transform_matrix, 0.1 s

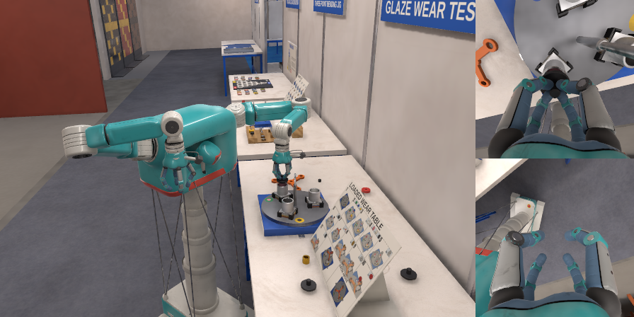R 347 -334 333, -1 0 -100, -48 -88 0, 44, tips 0 -29 123, 29 0 123, 0 29 123, -29 0 123. L 357 224 159, 0 1 -100, 95 -31 0, 11, tips 0 13 121, 12 0 121, 0 -12 120, -12 0 121. Base. Camera 1278 -1030 897, -63 67 -38, 74 67 -4
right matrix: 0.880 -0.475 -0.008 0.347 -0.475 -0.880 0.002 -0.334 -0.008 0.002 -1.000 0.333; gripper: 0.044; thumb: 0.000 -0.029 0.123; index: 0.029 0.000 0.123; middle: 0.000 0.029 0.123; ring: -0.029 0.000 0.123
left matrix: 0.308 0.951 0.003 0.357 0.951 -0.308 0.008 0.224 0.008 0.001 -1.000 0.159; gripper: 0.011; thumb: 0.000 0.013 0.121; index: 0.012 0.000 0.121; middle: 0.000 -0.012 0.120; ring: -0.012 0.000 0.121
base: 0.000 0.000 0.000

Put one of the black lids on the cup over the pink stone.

right matrix: 0.880 -0.475 -0.007 0.347 -0.475 -0.880 0.002 -0.334 -0.007 0.002 -1.000 0.333
left matrix: 0.308 0.951 0.003 0.355 0.951 -0.308 0.008 0.226 0.008 0.001 -1.000 0.152; gripper: 0.000; thumb: 0.000 0.004 0.117; index: -0.001 0.000 0.114; middle: 0.000 0.001 0.113; ring: 0.001 0.000 0.114
